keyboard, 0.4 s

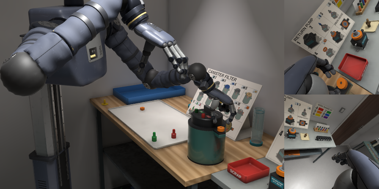R 48 217 865, 0 100 0, 95 0 -31, 96, tips 15 -12 123, 21 106 124, 4 106 125, -13 107 122, -28 104 102. L 312 515 1251, 0 100 0, -100 0 7, 35, tips 14 -22 125, 24 -71 125, 6 -71 125, -10 -40 66, -21 -39 60. Base. Camera 1578, 0 31 95, 100 1 0

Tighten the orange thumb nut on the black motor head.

L> a1 r1 s2 q16
